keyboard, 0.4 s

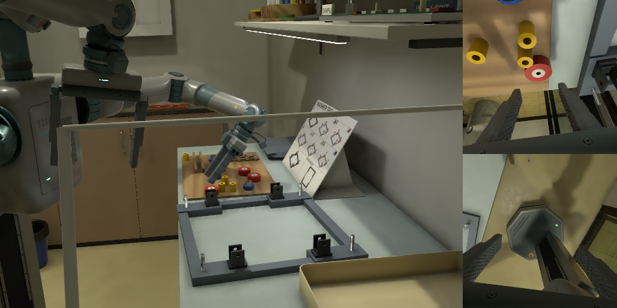R -256 239 780, -20 98 3, -91 -18 -36, 128. L -88 519 1451, -61 78 -13, 20 0 -98, 63. Base. Camera 594, -1 29 96, 100 3 0

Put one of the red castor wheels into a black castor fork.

L> f3
